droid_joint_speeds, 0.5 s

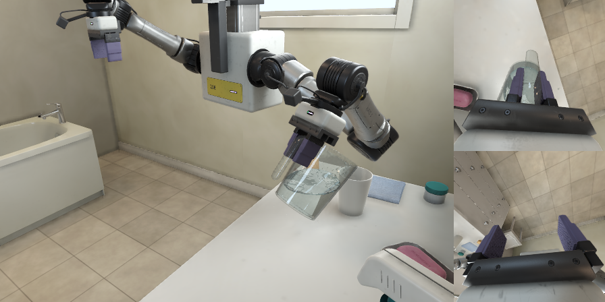R joints 123 12 -97 77 -59 98 -115, 517 -6 345, 0 0 -100, 0 -100 0, 94. L joints -4 65 43 106 81 -100 -15, 393 593 178, 51 -16 -84, -30 -95 0, 22. Torso joints 582. Camera 893 967 461, -59 -70 -40, -76 65 -3

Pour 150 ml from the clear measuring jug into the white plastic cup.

[0.00, 0.00, 0.00, 0.00, 0.00, 0.00, 0.00, 0.00, 0.00, 0.04, -0.05, -0.02, 0.00, 0.00, 0.01, 1.00, 0.000]
